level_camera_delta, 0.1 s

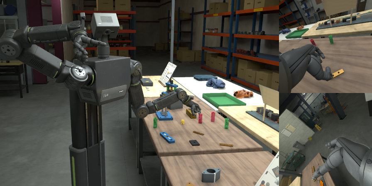R -158 72 974, 84 23 -49, -54 30 -79, 81, tips 13 -10 103, 18 89 104, 3 90 105, -11 90 102, -24 88 86. L 400 584 1801, 28 92 -27, -70 0 -71, 18, tips 14 -18 91, 14 -61 91, 5 -37 63, -9 -33 55, -18 -33 50. Base. Camera 714, 0 23 97, 100 0 0

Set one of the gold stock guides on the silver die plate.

R500500500 L497560503500500500501t500501500i500500500m500500500r500500500l500500500 B500500500
